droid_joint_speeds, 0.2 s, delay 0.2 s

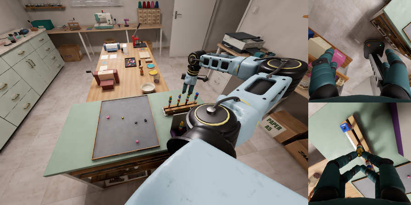R joints 72 118 -85 97 -81 77 47, 244 -624 158, 3 2 -100, -36 93 1, 7, tips 19 -12 130, 19 12 131, -19 7 129, -19 -5 129. L joints 123 70 -96 109 -71 110 -49, 402 318 359, 0 0 -100, 0 -100 0, 112, tips 19 66 131, 19 -66 131, -19 -66 131, -19 66 131. Torso joints 736. Base. Head -54 46. Camera 99 -67 618, 40 -57 -72, -81 -58 0

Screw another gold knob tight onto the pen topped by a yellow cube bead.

[-0.19, 0.01, 0.09, -0.04, -0.01, -0.10, 2.12, 1.00, 0.000, 0.000, 0.000, 0.000, 0.000, 0.000, 0.000, 0.000, 0.000, 0.000, 0.000, 0.000, 0.00, 0.00, 0.00, 0.00, 0.00, 0.00, 0.00, 0.00, 0.000, 0.000, 0.000, 0.000, 0.000, 0.000, 0.000, 0.000, 0.000, 0.000, 0.000, 0.000, 0.000, 0.000, 0.000, 0.00, 0.00, 0.00]
